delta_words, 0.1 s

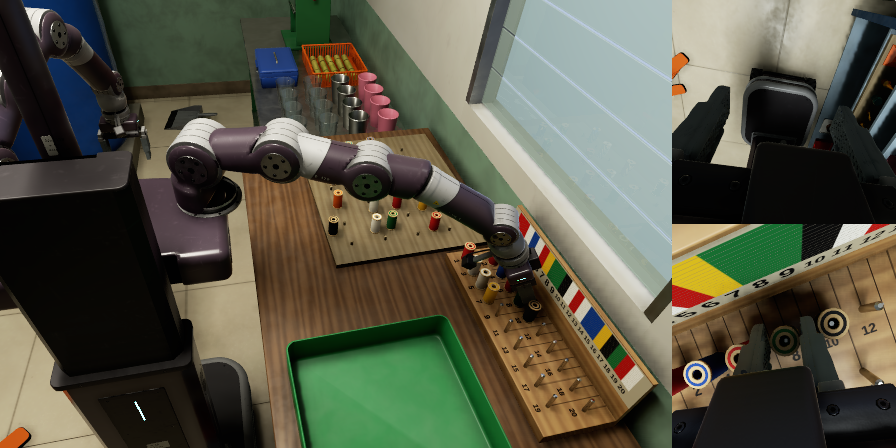R 451 786 646, 50 87 1, 2 0 -100, 30. L -564 807 1121, 0 100 0, 98 0 22, 94. Base. Camera 862, 3 68 73, 100 -5 0

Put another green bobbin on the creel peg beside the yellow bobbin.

R up 20 L right 0 B500500500
